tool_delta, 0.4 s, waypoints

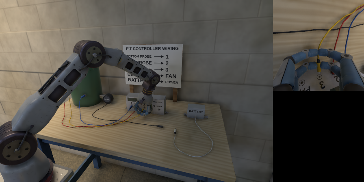R 0 524 905, -27 96 9, -89 -29 35, 0, tips 19 -7 130, 18 6 131, -18 10 129, -18 -10 129. Base. Camera 556, -2 38 93, 100 6 0

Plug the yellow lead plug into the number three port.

R490500500500500500500t500515488i500475480m500477484r500523485
